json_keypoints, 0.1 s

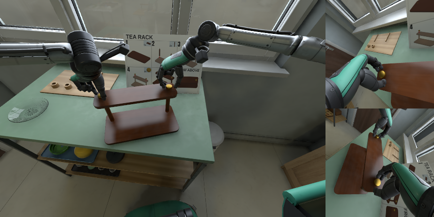R 537 -135 175, 1 -1 -100, 37 93 -1, 32, tips 15 23 124, 24 70 126, 7 70 125, -10 41 66, -21 39 60. L 526 132 176, 1 0 -100, -84 -55 -1, 32, tips 15 -23 124, 23 -71 126, 6 -70 125, -10 -40 66, -22 -39 59. Base. Head -11 41. Camera 136 -17 496, 65 -15 -75, -20 -98 2
{"right": {"points": [536.1, -133.7, 295.0, 527.9, -159.4, 175.2, 547.0, -111.2, 174.8], "thumb": [15.3, 23.3, 124.4], "index": [24.0, 70.4, 125.6], "middle": [6.6, 69.9, 125.2], "ring": [-9.8, 40.7, 66.3], "little": [-21.1, 38.8, 59.8]}, "left": {"points": [525.2, 132.2, 295.5, 504.7, 117.7, 175.3, 548.2, 146.3, 175.7], "thumb": [15.0, -23.4, 124.3], "index": [23.3, -70.7, 125.8], "middle": [6.3, -70.1, 125.4], "ring": [-9.7, -40.2, 66.2], "little": [-21.6, -38.8, 59.3]}, "base": [0.0, 0.0, 0.000], "head": [-0.200, 0.720]}

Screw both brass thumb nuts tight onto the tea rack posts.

{"right": {"points": [536.2, -132.2, 293.6, 539.4, -158.9, 173.8, 534.6, -107.3, 173.4], "thumb": [15.5, 23.4, 124.4], "middle": [6.6, 70.0, 125.2], "little": [-20.8, 38.8, 59.8]}, "left": {"points": [524.5, 132.1, 293.1, 511.6, 109.7, 173.1, 537.6, 155.1, 173.2], "thumb": [15.2, -23.3, 124.3], "index": [23.3, -70.6, 125.8], "middle": [6.3, -70.3, 125.4], "ring": [-9.7, -40.2, 66.4], "little": [-21.5, -38.8, 59.3]}, "base": [-0.1, -0.1, 0.000]}
